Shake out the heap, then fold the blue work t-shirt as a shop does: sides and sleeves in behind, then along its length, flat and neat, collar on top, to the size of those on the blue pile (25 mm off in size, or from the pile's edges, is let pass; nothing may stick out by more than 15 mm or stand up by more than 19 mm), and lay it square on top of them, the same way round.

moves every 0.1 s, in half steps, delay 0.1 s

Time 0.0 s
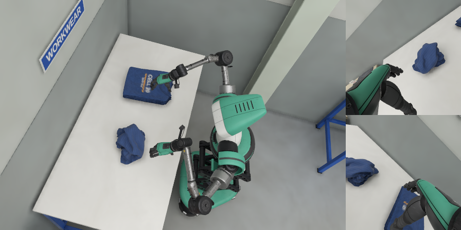C558 R526876526500600500400500508096t515488623i521606624m504606625r487607622l472604602e622837571 L531883422500600500600500491096t515512623i521394624m504394625r487393622l472396602e581871345

hold
R501498502
R500496513498502501500
R501494529497506503500
R501490550495512506500e521516514
R500488569494514506500e529520518
R503488585492518507500e535530525
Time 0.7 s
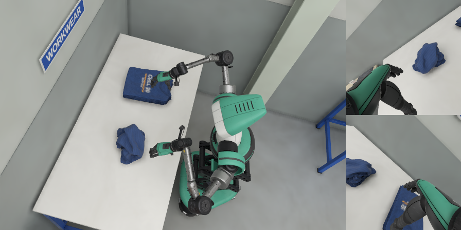C558 R526875531498600498401499512096t515488623i521606624m504606625r487607622l472604602e624840573 L531883422500600500600500491096t515512623i521394624m504394625r487393622l472396602e581871345

R507494598488520508500e539542530
R511502610485522507500e542554533
R512514613481522506500e537566532
R512528612479522507500e533578532
R509544602476518505500e526588530
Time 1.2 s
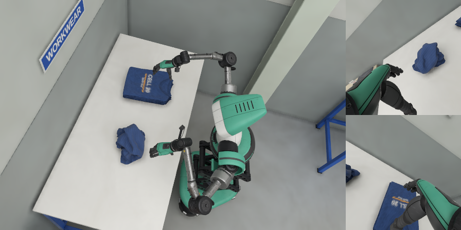C558 R528874556491599487404495529096t515488623i521606624m504606625r487607622l472604602e634851580 L531883422500600500600500491096t515512623i521394624m504394625r487393622l472396602e581871345

R503558585476514503500e512596526
R492574561475508501500e498602520
R479586534475502499500e476606512 Le499502503
R461592504475494499500e455602503
R443594472477486499500e439600494
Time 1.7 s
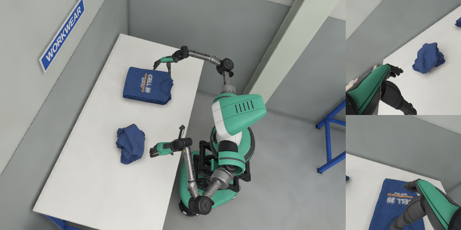C558 R527889573486593467408500539096t515488623i521606624m504606625r487607622l472604602e635876586 L531883422500600500600500491096t515512623i521394624m504394625r487393622l472396602e581871345

R425582435482476502500e417590482
R415576401485466500500e401580470
R410560371492460502500e389560459
R408544346499456504500e382540449
R416524329506454506500e381520441
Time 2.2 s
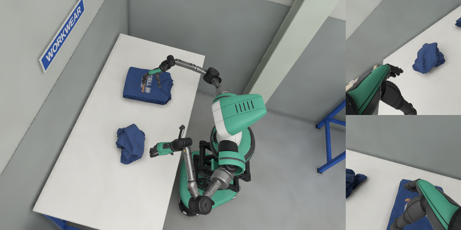C558 R509909555496587451402505517096t515488623i521606624m504606625r487607622l472604602e614897580 L531883422500600499600500491096t515512623i521394624m504394625r487393622l472396602e581871345

R426506322513452509500e385500433
R441492322520452511500e392482429 L502498499
R453482328523454514500e404468427
R465478339528458515500e417460427
R475476357529462514500e430454430
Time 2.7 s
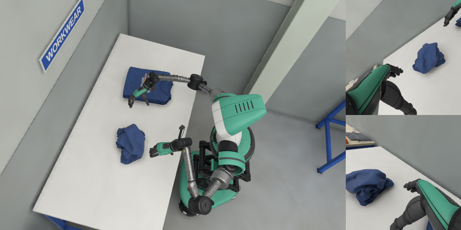C558 R492911512509593464403500475096t515488623i521606624m504606625r487607622l472604602e585896563 L531883422500600499600500491096t515512623i521394624m504394625r487393622l472396602e581871345

R484476375529468514500e442452434
R490476394528472515500e454454441
R494476414526476515500e465456448
R496480432523480512500e476462457
R497484451518486509500e483470465
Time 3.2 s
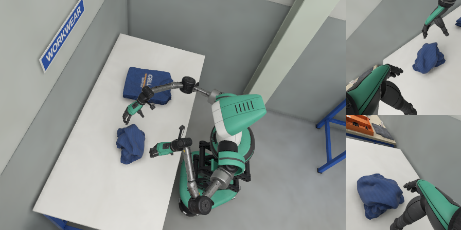C558 R487906483505599490414499449096t515488623i521606624m504606625r487607622l472604602e571885547 L531883422500600500600500491096t515512623i521394624m504394625r487393622l472396602e581871345

R500490466513490507500e488482476
R501494483e495490489
hold
hold
hold
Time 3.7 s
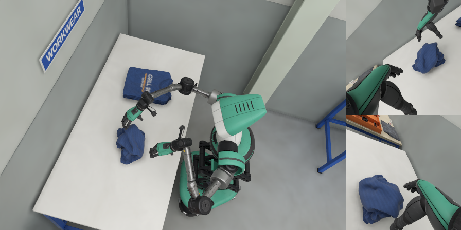C558 R487903476500600500418500442096t515488623i521606624m504606625r487607622l472604602e568880542 L531883422500600500600500491096t515512623i521394624m504394625r487393622l472396602e581871345

hold
R499524498t500501500i500499500m500499500r500499500l500499500
R497550497501500502500t500506501i500494501m500493500r500493500l500495503
R497568497t500511501i500489501m500488500r500488500l500492504
R499566496t500508501i500493501m500488500r500488500
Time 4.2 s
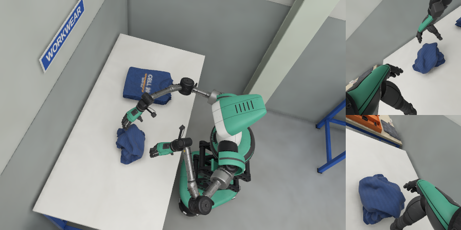C558 R487908475500600500418500443096t515490623i521603625m504604625r488604622l472603603e568882542 L531883422500600500600500491096t515512623i521394624m504394625r487393622l472396602e581871345

R499564496t500506500i500495500m500495500r500495500l501494503
R499562496t500502500i500499500m500501500r500495500l500499501
R499550498t500510501i500495500m500499500r500496500l500495502
R500536500t500502500i500498500m500497500r500499500l500499500
R500524500t500507500i500497500m500498500r500498500l500497501
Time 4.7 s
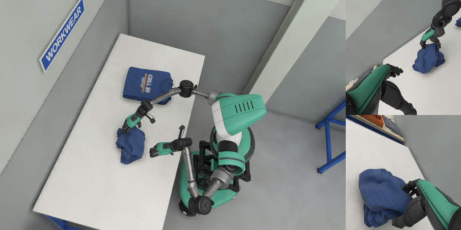C558 R486924475500600500418500442078t515501625i521594626m504595625r488591622l472594608e569890543 L531883422500600500600500491096t515512623i521394624m504394625r487393622l472396602e581871345

R502524499t500514500i500493501m500496500r500497500l500499500
Rt500498500i500500499m500499500r500501500l500504499
R500506500i500502500
Ri500504499m500501500
Rt500502499i500495500m500495500r500495500l499495501
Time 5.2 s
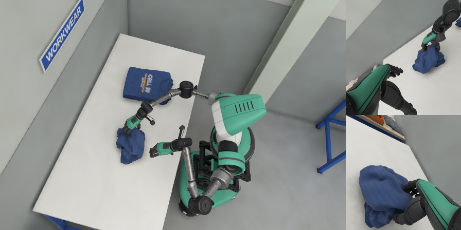C558 R486928474500600500418500442070t515506625i521591625m504591625r488591622l473591609e570892543 L531883422500600500600500491096t515512623i521394624m504394625r487393622l472396602e581871345

Rt500503500i500495500r500495500l499495501
Rt500504500i500494500m500495500r500495500l500496500
Rt500505500i500495500m500495500r500495500l500501499
Rt500504500i500495500m500495500r500495500
Rt500504500i500495500m500495500r500495500l499503498
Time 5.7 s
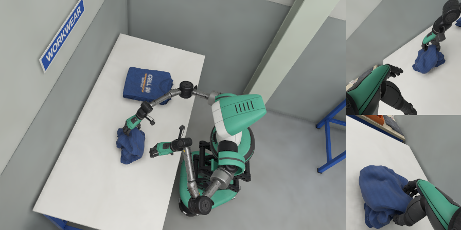C558 R486928474500600500418500442063t515508625i521585625m504585625r488586622l474583611e570892543 L531883422500600500600500491096t515512623i521394624m504394625r487393622l472396602e581871345

Rt500504500i500495500m500495500r500495500l499503498
Rt500504500i500495500m500495500r500495500l499503498
Rt500504500i500495500m500495500r500495500l499508498
Rt500504500i500495500m500495500r500495500
Rt500504500i500495500m500495500r500495500
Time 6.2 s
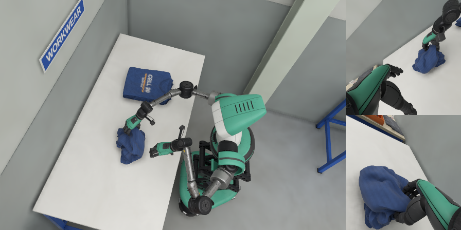C558 R486928474500600500418500442050t515513625i521578625m504578625r488578622l473584611e570892543 L531883422500600500600500491096t515512623i521394624m504394625r487393622l472396602e581871345

Rt500504500i500495500m500495500r500495500
Rt500504500i500495500m500495500r500495500
Rt500505500i500495500m500495500r500495500
Ri500495500m500495500r500495500
Rt500505500i500495500m500495500r500495500
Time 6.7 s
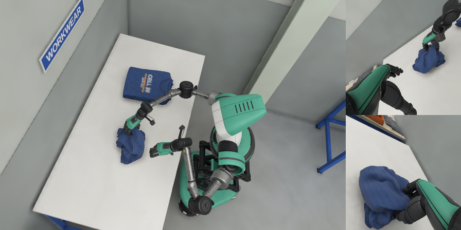C558 R486928474500600500418500442037t515519625i521572625m504570625r488570622l473590609e570892543 L531883422500600500600500491096t515512623i521394624m504394625r487393622l472396602e581871345

Rt500505500i500494500m500495500r500495500
Rt500505500i500494500m500495500r500495500
Rt500505500i500494500m500494500r500494500
Rt500506500i500493500m500494500r500494500
Rt500506500i500493500m500494500r500494500
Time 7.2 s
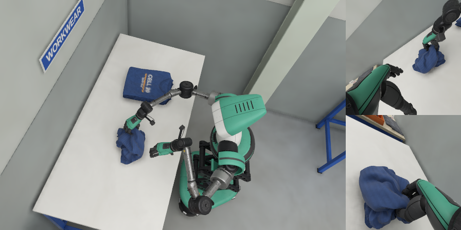C558 R486928474500600500418500442024t515524625i521565626m504563626r488562622l472590609e570892543 L531883422500600500600500491096t515512623i521394624m504394625r487393622l472396602e581871345

Rt500506499i500492499m500494499r500494500
Rt499507499i500492499m500494499r500494500
Rt499507499i500492499m500494499r500494499
Ri500493499m500495500r500494499
Rt500502499i500492499m500494500r500494499
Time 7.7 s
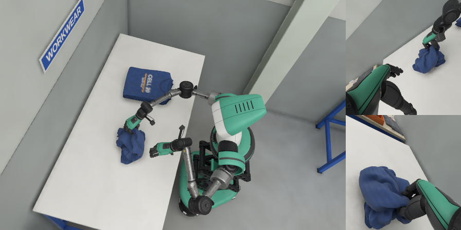C558 R486928474500600500418500442013t515528625i521557626m504555626r488553622l472590609e570892543 L531883422500600500600500491096t515512623i521394624m504394625r487393622l472396602e581871345

Ri500492498m500494499r500495500
Ri500491498m500493499
Rt501518496i499492497m500497498
Rt502530491i498487494m501495496l500499500
Rt503538485i498483491m501493494
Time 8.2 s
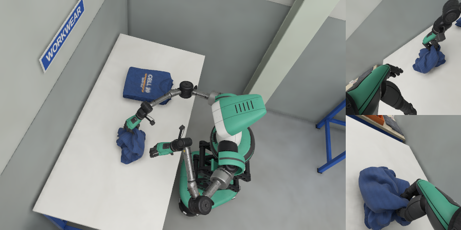C558 R486928474500600500418500442010t515525625i522551626m504550626r488548622l472590609e570892543 L531883422500600500600500491096t515512623i521394624m504394625r487393622l472396602e581871345

Rm501491495l500498500
Rt504534486l500498501
Ri501481492l500497501
Rl500498500
Rl501500500
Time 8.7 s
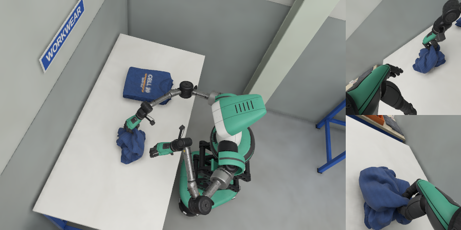C558 R486928474500600500418500442007t515531625i518553626m505552626r487549623l472588610e570892543 L531883422500600500600500491096t515512623i521394624m504394625r487393622l472396602e581871345

Ri500480492l500501500
R502492499t504534486i500480491e501490504
R504462501497500505500m500489495l500501500e504482511
R507428502493500511500i499480491l500501500e507476521
R511408503491500511500e507474523
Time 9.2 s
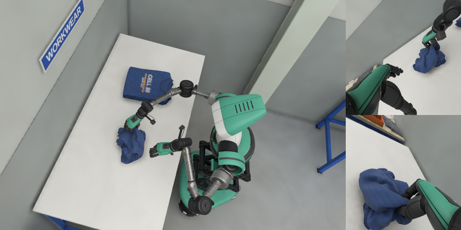C558 R486924474497600499418497442006t515531625i519553626m505552626r487549623l472588610e570890544 L531883422500600500600500491096t515512623i521394624m504394625r487393622l472396602e581871345

R511404501491500511500l501500500e506472519
R511404501491500511500
R511404501491500513500t503535485
R511406501491500511500
R511404501491500511500m500488494
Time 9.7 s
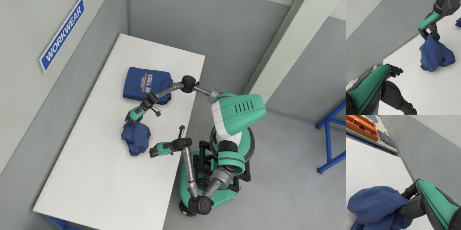C558 R488900474487599491419484443006t515531625i522553626m504552627r487549623l472589609e572884549 L531883422500600500600500491096t515512623i521394624m504394625r487393622l472396602e581871345

R513404500491500511500
R513402500491500513500i497479491e507466510
R513402502490500514500
R514402504488500516500
R518402503486500517500
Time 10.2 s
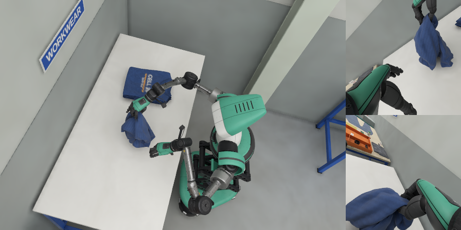C558 R491876474476596483422471445006t515531625i521552626m501551626r487549623l472589609e573876551 L531883422500600500600500491096t515512623i521394624m504394625r487393622l472396602e581871345

R518400503487500519500
R518400503487500519500
R518400503487500519500i498479490
R517400501487500519500e508470504
R517400501487500519500
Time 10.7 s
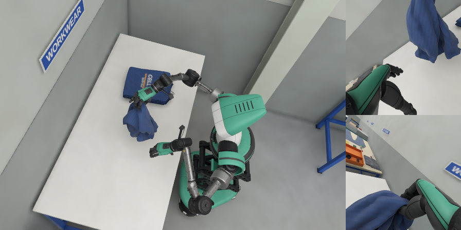C558 R494852475461588473428453449006t515531625i521553626m501551626r487549623l472589609e574871552 L531883422500600500600500491096t515512623i521394624m504394625r487393622l472396602e581871345

R516400503487500519500t504535485
R516400503486500517500
R516402503486500517500
R518402503487500519500
R518402503487500519500e504472492
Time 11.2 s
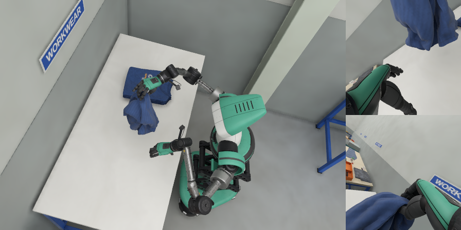C558 R498827475449578464436438455006t515531625i520553626m501551627r487549623l472589609e575864551 L531883422500600500600500491096t515512623i521394624m504394625r487393622l472396602e581871345

R518402503487500519500e504470492
R518400503487500519500e505468488
R517402501487500519500e503466484
R517402501487500519500e503470482
R515404502485500519500e502468480
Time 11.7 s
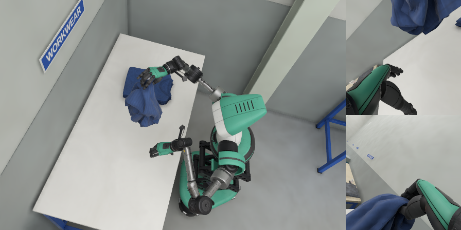C558 R501802475438565456447424462006t515531625i520553626m501551627r487549623l472589609e576856548 L531883422500600500600500491096t515512623i521394624m504394625r487393622l472396602e581870345

R517400501485500519500e507464481
R516402503487502519500
R518400503487502519500
R518402503487500519500
R517402501485500519500
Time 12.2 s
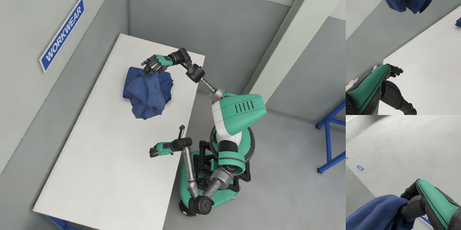C558 R505777476429550450459413471005t515532625i520553626m501551627r487549623l472589609e577846542 L531883422500600500600500491096t515512623i521394624m504394625r487393622l472396602e581871345

R515402502486500521500
R515404502485502519500
R515408502487502519500
R511440501491500513500
R504474501
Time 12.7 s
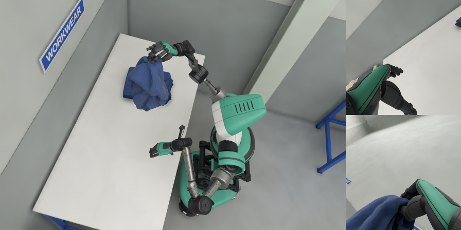C558 R508753476423532446474405481005t515532625i520553626m501551627r487549623l472589609e580836533 L531883422500600500600500491096t515512623i521394624m504394625r487393622l472396602e581871345

hold
hold
hold
hold
hold
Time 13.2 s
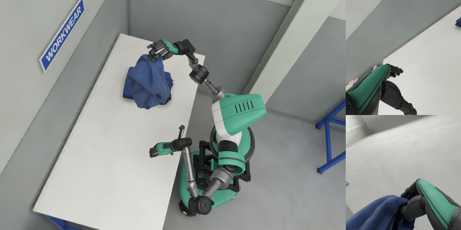C558 R508752476422531445475405482005t515532625i520553626m501551627r487549623l472589609e581835531 L531883422500600500600500491096t515512623i521394624m504394625r487393622l472396602e581871345

hold
hold
hold
hold
hold
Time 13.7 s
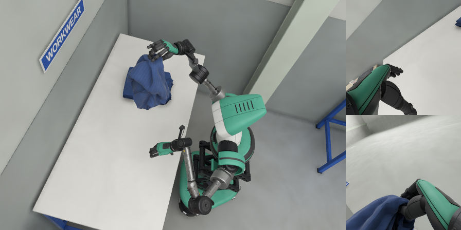C558 R508752476422531445475405482005t515532625i520553626m501551627r487549623l472589609e581835531 L531883422500600500600500491096t515512623i521394624m504394625r487393622l472396602e581871345

hold
hold
hold
hold
hold
hold
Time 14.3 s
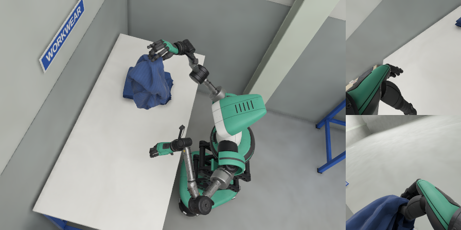C558 R508752476422531445475405482005t515532625i520553626m501551627r487549623l472589609e581835531 L531883422500600500600500491096t515512623i521394624m504394625r487393622l472396602e581871345

hold
hold
hold
hold
hold
hold
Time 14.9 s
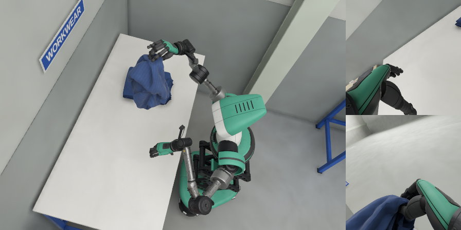C558 R508752476422531445475405482005t515532625i520553626m501551627r487549623l472589609e581835531 L531883422500600500600500491096t515512623i521394624m504394625r487393622l472396602e581871345

hold
L502484493504506511500t500499500i500501500m500502500r500502500l500501501
L504470486509512522500t500493501i500507501m500507500r500507500l500505503
L504462480511516530500t500491501i500508501m500506500r500507500l500506503
L506464479511516530500t500490502i500508501m500504500r500509500l500507503
L505464482511516530500t500497500i500502500m500502500r500502500l501500500
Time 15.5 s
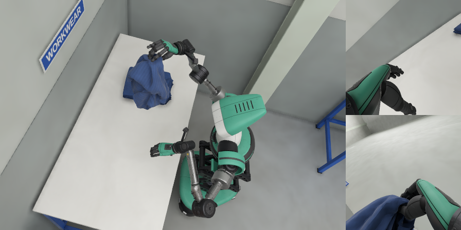C558 R508752476422531445475405482005t515532625i520553626m501551627r487549623l472589609e581835531 L531878420488599505598512485091t515506624i521401625m504399625r488399622l472400605e588872340

L503464482513516529500t500498500i500503500m500505500r500504500l500500501
L503464482513516529500m500505500l500502501
L503466482511516528500t500491501i500505501m500503500
L503466482511516528500t500479501i500511501m500505500
L503466482513516527500t500501500i500499500m500501500
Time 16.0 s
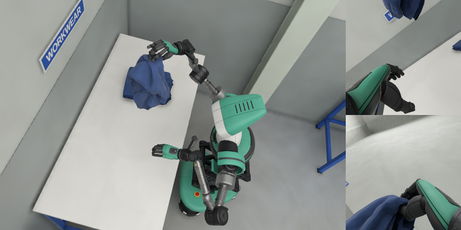C558 R508752476422531445475405482005t515532625i520553626m501551627r487549623l472589609e581835531 L531869416465592518589539474079t515500625i521406626m504405625r488405622l472404606e604875332

L503466482513516529500i500496499
L503468482513516529500
L503466482511516530500
L503466482513516527500
L501466483513516527500
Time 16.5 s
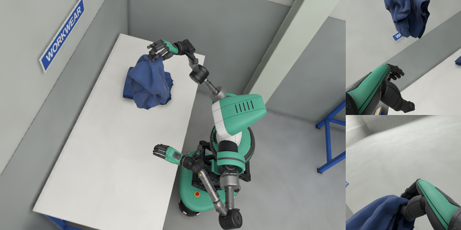C558 R508752476422531445475405482005t515532625i520553626m501551627r487549623l472589609e581835531 L530860412447578534572562469079t515500625i521406625m504406625r488405622l472405607e623876329

L501468483513516527500
L501468483511516530500
L501468483513516529500
L500466481513516529500
L498468482513514527500
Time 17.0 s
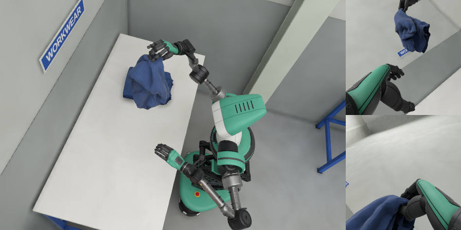C558 R508752476422531445475405482005t515532625i520553626m501551627r487549623l472589609e581835531 L530851408436559549549581468080t515501625i521406625m504406625r488405622l472405607e635878329

L498478486508510519500
hold
hold
hold
hold
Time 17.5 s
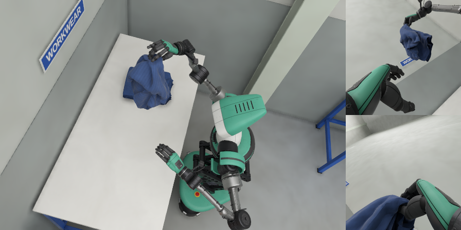C558 R508752476422531445475405482005t515532625i520553626m501551627r487549623l472589609e581835531 L530846405432547557536588470080t515501625i521406625m504406625r488405622l472405607e635882329

hold
hold
hold
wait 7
L498506515509502508500t500496500i500506500m500506500r500506500l500512502
L495514531515504516500t500490500i500512500m500511500r500511500
